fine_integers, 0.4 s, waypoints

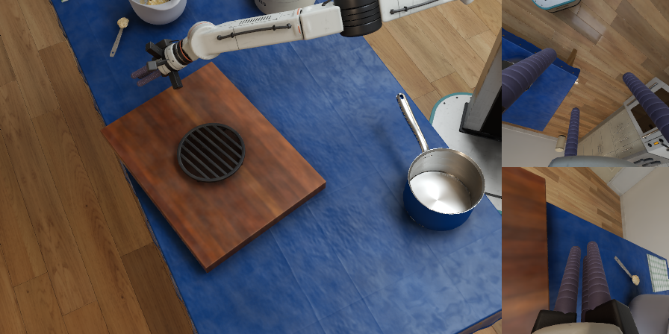R 508 -1068 83, 30 -77 -56, 20 -52 83, 14. L 549 170 362, 1 0 -100, 0 100 0, 116. Camera 1387 -354 1431, -45 -21 -87, -33 94 -5
50834,-106782,8271,21318,4022,2163,1437,54856,17048,36246,12,31357,7,11600

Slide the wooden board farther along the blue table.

50859,-106783,7275,21321,4024,2165,1437,54847,17036,36250,16,31357,-9,11600
